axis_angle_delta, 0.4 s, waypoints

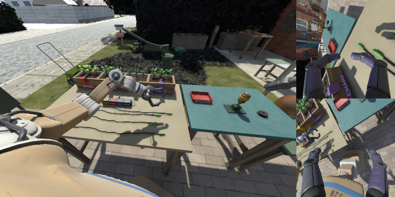R 359 -178 1218, 37 24 -90, -13 -94 -31, 126, tips 0 -74 146, 0 74 147. L 539 176 933, 41 -74 -53, -58 23 -78, 24, tips 0 21 130, 0 -20 130. Base. Head 29 42. Camera 96 40 1359, 65 35 -67, 48 -88 0

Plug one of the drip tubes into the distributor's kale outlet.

right position: 0.0 0.0 0.0; rotation: -0.05 -1.00 0.01 0.1
left position: 0.5 -0.6 -2.5; rotation: -0.37 0.80 0.48 31.9; gripper: 2.4; thumb: 0.0 0.0 0.0; index: 0.0 0.0 0.0
base: 0.0 0.0 0.0
